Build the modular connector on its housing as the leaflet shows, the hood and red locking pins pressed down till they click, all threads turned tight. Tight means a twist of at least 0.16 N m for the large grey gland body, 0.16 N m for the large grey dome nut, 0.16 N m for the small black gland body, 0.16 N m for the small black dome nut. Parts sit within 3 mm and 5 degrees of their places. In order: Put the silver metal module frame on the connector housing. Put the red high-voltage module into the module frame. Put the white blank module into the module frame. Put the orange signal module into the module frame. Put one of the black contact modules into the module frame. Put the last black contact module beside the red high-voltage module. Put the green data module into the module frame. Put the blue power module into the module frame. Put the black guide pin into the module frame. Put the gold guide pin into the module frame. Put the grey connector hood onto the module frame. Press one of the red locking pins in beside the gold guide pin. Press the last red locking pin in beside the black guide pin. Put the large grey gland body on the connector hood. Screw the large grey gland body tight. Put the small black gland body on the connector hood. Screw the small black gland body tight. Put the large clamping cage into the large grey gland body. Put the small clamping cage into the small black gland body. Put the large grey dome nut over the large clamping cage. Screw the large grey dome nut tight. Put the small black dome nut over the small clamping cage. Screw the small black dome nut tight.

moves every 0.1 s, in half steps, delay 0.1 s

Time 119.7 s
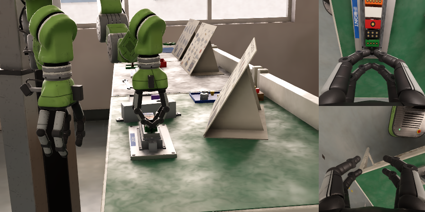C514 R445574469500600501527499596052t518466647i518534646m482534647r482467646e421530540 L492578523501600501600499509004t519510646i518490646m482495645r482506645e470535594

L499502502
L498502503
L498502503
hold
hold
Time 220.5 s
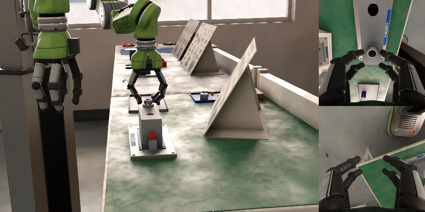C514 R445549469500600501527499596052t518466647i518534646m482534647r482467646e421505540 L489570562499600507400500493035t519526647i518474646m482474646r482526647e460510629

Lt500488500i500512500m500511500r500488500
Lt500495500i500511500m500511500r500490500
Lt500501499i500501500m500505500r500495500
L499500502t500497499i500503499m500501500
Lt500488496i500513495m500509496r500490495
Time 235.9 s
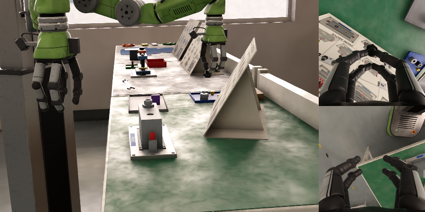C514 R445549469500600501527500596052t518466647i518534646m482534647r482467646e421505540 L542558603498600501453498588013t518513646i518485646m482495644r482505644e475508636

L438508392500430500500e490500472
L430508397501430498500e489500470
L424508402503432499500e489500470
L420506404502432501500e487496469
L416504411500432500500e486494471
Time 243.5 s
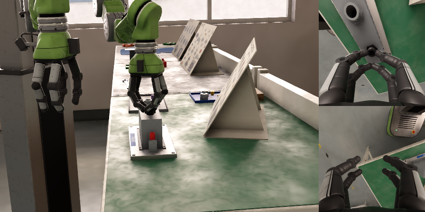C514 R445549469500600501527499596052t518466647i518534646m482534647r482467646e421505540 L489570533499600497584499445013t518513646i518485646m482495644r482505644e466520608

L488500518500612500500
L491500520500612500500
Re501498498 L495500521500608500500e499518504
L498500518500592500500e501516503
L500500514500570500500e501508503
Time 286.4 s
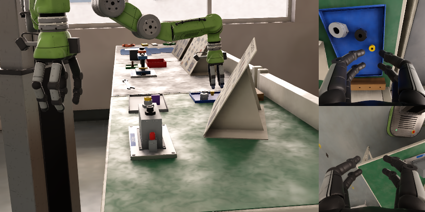C514 R445549469500600501527500596052t518466647i518534646m482534647r482467646e421505540 L560588694507600500500500600031t518523646i518476647m482477647r482523646e486522661

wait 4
L497498498
hold
hold
L498498499
hold
L498502499
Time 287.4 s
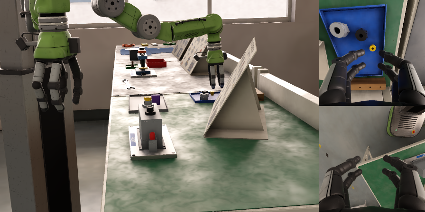C514 R445549469500600500527500596052t518466647i518534646m482534647r482467646e421505540 L560588694507600500500500600031t518523646i518476647m482477647r482523646e486522661

L499514502
L498526503
L496530502
L496526502
L497514501
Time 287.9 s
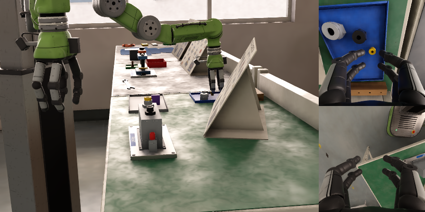C514 R445549469500600500527500596052t518466647i518534646m482534647r482467646e421505540 L560594694507600500500500600031t518523646i518476647m482477647r482523646e487524661

hold
hold
hold
Lt500496500i500506500m500505500r500495500
hold
Lt500496500i500506500m500505500r500495500
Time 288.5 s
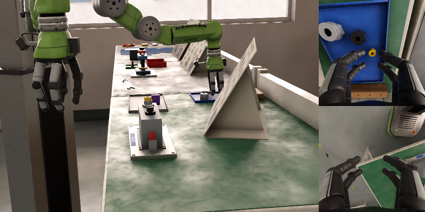C514 R445549469500600501527500596052t518466647i518534646m482534647r482467646e421505540 L560594694507600500500500600024t518520646i518480647m482480647r482520647e486524661

Lt500496500i500506500m500505500r500495500
Lt500496500i500506500m500505500r500495500
Lt500496500i500506500m500506500r500495500
Lt500496501i500506500m500506500r500495500
Lt500501500i500501499m500506500r500495500
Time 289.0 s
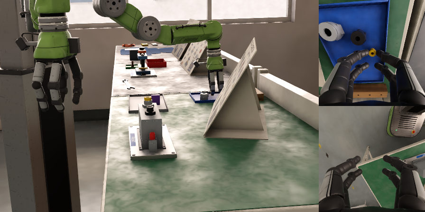C514 R445549469500600500527500596052t518466647i518534646m482534647r482467646e421505540 L560594694507600500500500600013t518516647i518486648m482488647r482513647e486524661

Lm500506500r500495500
Lm500506500r500495500
Lr500495500
Lt500499500i500502500m500502499r500499500
Lt500491497i500512495m500511494r500489494
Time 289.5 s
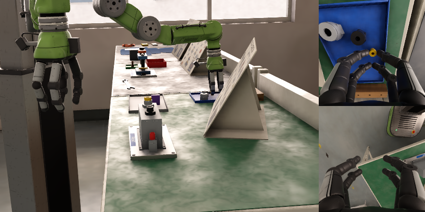C514 R445549469500600500527500596052t518466647i518534646m482534647r482467646e421505540 L560594694507600500500500600015t518517647i518486647m482494647r482508647e486524661

Lt500484494i500522490m500521488r500480489
Lt500481491i500527486m500526484r500474485
Lr500475485
L498488499t500481491m500526484
L499466497
L498442482
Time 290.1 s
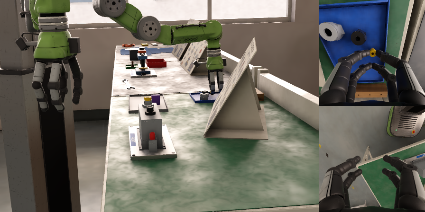C514 R445549469500600500527500596052t518466647i518534646m482534647r482467646e421505540 L560593694507600500500500600010t518515646i518488646m482496646r482506646e486523661

L495422458
L493416432e484488474
L493422415e484490470
L493432403
L493442396
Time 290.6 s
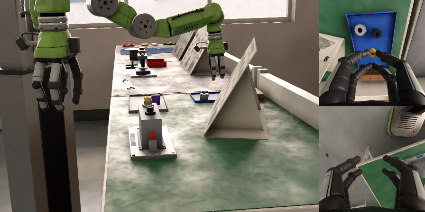C514 R445549469500600500527500596052t518466647i518534646m482534647r482467646e421505540 L560572678508600501500499600010t518515646i518488646m482496646r482506646e481520654

L494450392
L493454389
L489462388
L487468384
L484474385
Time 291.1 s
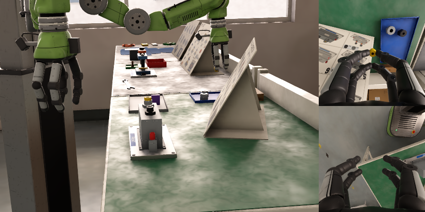C514 R445549469500600500527500596052t518466647i518534646m482534647r482467646e421505540 L558560648507600501500499600010t518515646i518488646m482496646r482506646e478515646

L482478384
L478484383
L471490383
L464494386
L457498389
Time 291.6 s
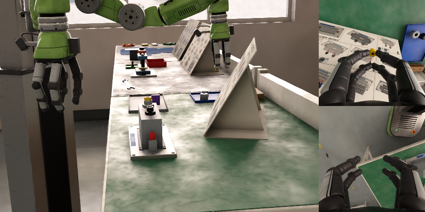C514 R445549469500600500527500596052t518466647i518534646m482534647r482467646e421505540 L553556617507600501500499600010t518515646i518488646m482496646r482506646e477511638

L451500391e491498474
L444502394e488502475
L436506398
L431508402
L429508405
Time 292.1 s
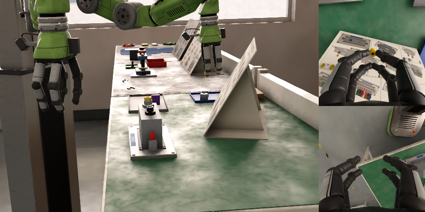C514 R445549469500600501527499596052t518466647i518534646m482534647r482467646e421505540 L539556588507600501500499600010t518515646i518488646m482496646r482506646e473511631

L425508408
L421508410
L419506413
L416506414
L417506416
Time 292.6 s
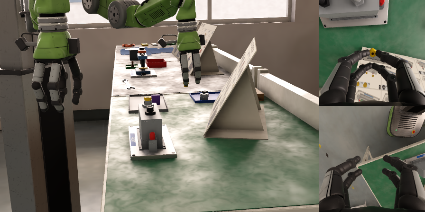C514 R445549469500600501527500596052t518466647i518534646m482534647r482467646e421505540 L519559562507600501500499600010t518515646i518488646m482496646r482506646e469509623

L418508418
L418508418e489496452
L430506428e490498457
L448504448e492496466
Re501498498 L468500469e495498479
